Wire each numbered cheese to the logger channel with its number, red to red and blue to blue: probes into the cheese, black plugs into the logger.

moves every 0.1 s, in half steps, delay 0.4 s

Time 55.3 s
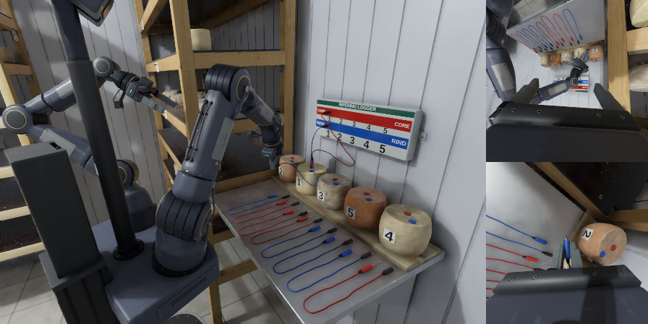C521 R529602491516592537538460583012e488512407 L435533464582558496505500600110e320534449

R587460469464480438500
R593470480464482443500
R582492490471488457500
R558514499481494473500
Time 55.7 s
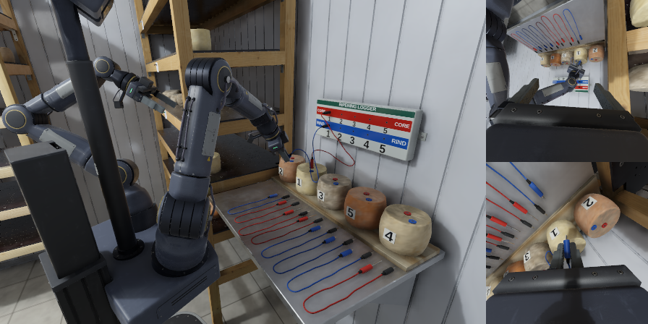C521 R542591482551582527502468595012e478508406 L435533464582558496505500600110e319534448

R534530503490498487500
R516538500
R504538498
R500532497
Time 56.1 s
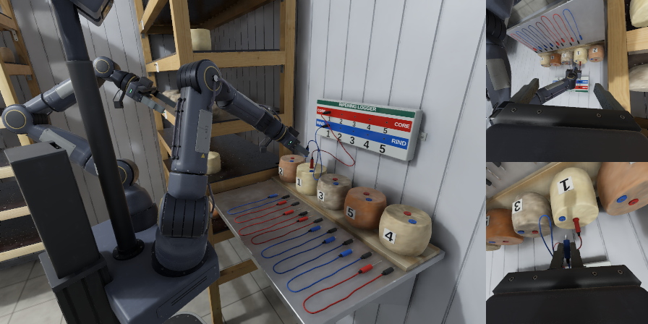C521 R560585478577562517482494598012e472510415 L435533464582558496505500600110e319534448

R500518497
R500506497
hold
hold
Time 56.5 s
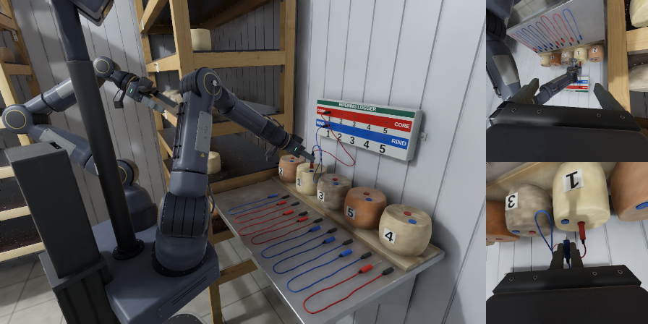C521 R565592479580558516481500598012e470515424 L435533464582558496505500600110e319534448

R498504496
R498508496
R497510497
R498510499
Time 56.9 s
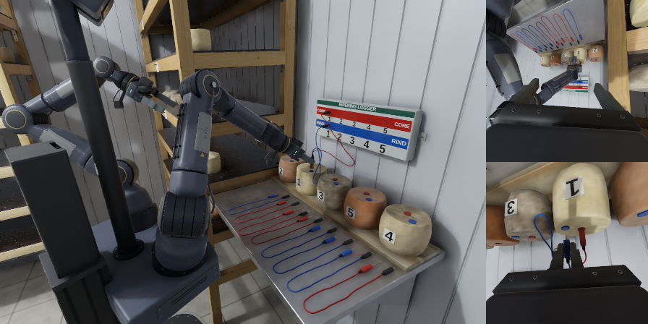C521 R565594479580558516481500598012e470516426 L435533464582558496505500600110e319534448

R498512499
R500516497
R500520497
R500524497
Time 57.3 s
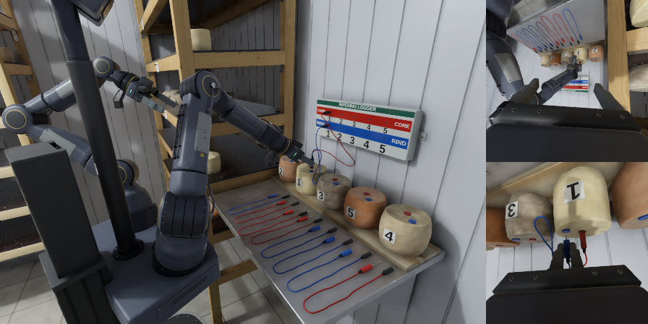C521 R564596479580558516481500598012e469517427 L435533464582558496505500600110e319534448

R500528497500500500500
R500532497
R500526497
R500524497
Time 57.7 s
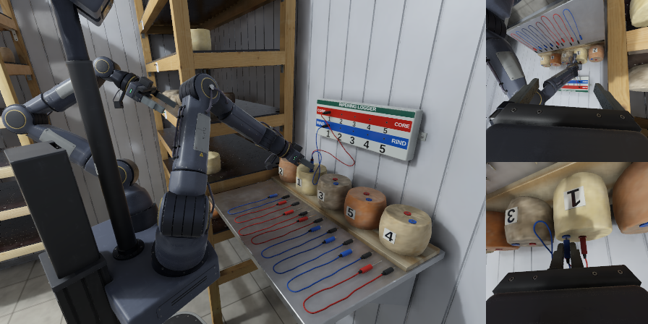C521 R564599479581557516481499598012e468519430 L435533464582557496505500600110e319534448

R500510497
R500498497
R500494497
hold
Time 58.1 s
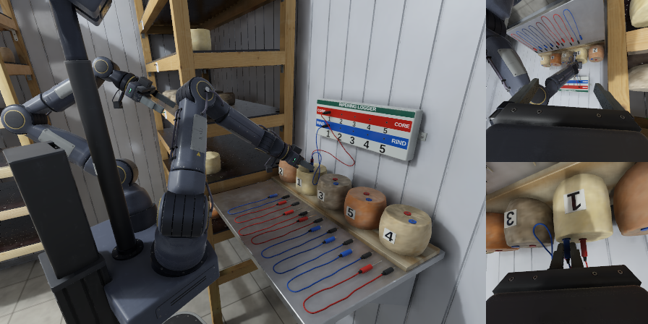C521 R564600479582555516481499598012e465521434 L434533463582557496505500600110e319534448

hold
R500494497500500500510
R500494497498500499507
hold
